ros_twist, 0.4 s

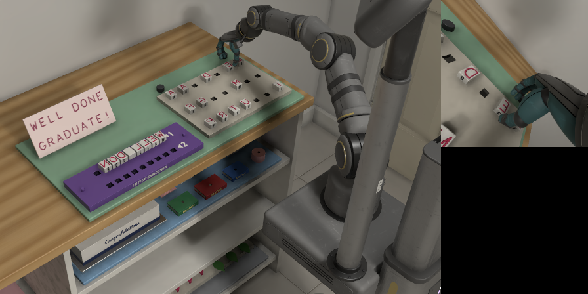R 673 -149 60, 0 0 -100, 100 3 0, 42, tips 13 12 104, 18 66 105, 3 66 106. Base. Camera -519 987 1146, 55 -51 -66, -66 -75 3

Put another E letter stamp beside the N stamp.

twist: {linear: {x: -0.001, y: 0.001, z: -0.044}, angular: {x: 0.00, y: 0.00, z: 0.00}}
gripper: {position: 0.025}
thumb: {thumb_x: 0.000, thumb_y: 0.006, thumb_z: 0.000}
index: {index_x: 0.000, index_y: -0.011, index_z: 0.000}
middle: {middle_x: 0.000, middle_y: -0.014, middle_z: 0.000}
cmd_vel: {linear: {x: 0.000, y: 0.000}, angular: {z: 0.000}}
